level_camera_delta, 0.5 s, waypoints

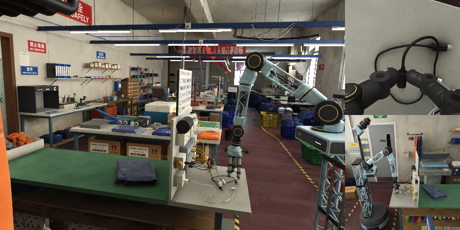R 425 625 1631, -9 100 3, -4 2 -100, 8, tips 0 -17 176, 30 95 176, 0 15 177, -30 94 177. Base. Camera 702, 0 15 99, 100 -3 0

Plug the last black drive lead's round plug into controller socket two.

R505498493498405500492t500512495i500500500m500483493r500500500
